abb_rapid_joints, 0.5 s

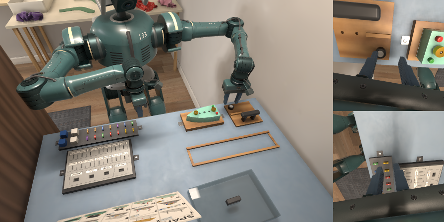R joints 97 24 -85 113 -81 95 -1, 359 -42 152, -1 -1 -100, 100 0 -1, 23. L joints 85 83 -88 112 89 -87 13, 382 403 73, 1 -1 -100, -28 -96 0, 44. Torso joints 372. Base. Camera 893 -123 743, -63 24 -74, 35 94 0
T_ROB_R: MoveAbsJ [97.1,24.5,-85.4,113.3,-80.7,94.6,-0.6], vmax, fine, tool0;
T_ROB_R: g_MoveTo 22.7;
T_ROB_L: MoveAbsJ [85.5,82.7,-88.0,112.1,88.6,-87.3,13.3], vmax, fine, tool0;
T_ROB_L: g_MoveTo 44.3;
Set_torso [371.7];
Set_base [0.0,0.0,0.0];

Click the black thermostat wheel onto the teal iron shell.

T_ROB_L: MoveAbsJ [84.1,85.5,-88.4,110.9,88.1,-86.0,2.9], vmax, fine, tool0;
Set_base [0.1,0.1,0.0];
